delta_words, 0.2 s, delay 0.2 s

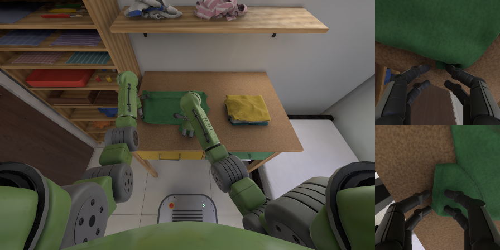R 15 680 387, 1 100 0, 30 0 96, 26, tips 19 -22 146, 18 21 145, -18 20 145, -18 -20 145. L -312 678 511, -11 99 -6, 43 0 -90, 30, tips 18 23 147, 18 -23 147, -18 -23 147, -18 23 147. Base. Head 0 57. Camera 1502, 0 84 54, 100 0 0

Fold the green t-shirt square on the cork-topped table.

R down 6 away 1 tipaway 0 open 4t500499501i500501501m500501501r500499501 L right 3 down 6 tipaway 0 close 4t500497499i500504499m500503499r500496499 B500500500
